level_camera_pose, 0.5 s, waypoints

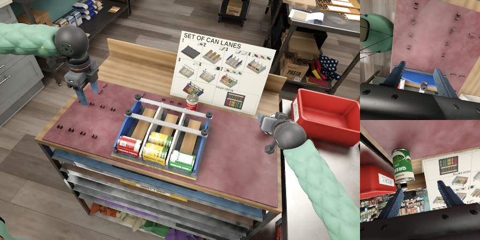R 403 627 581, 15 52 84, -98 0 18, 75. L -282 561 588, 0 100 0, 27 0 96, 62. Camera 756, 5 75 66, 100 -7 0
R601657395515552584402500518075 L429640397500600500527500596062

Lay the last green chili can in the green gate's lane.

R613659397498534594400500498075
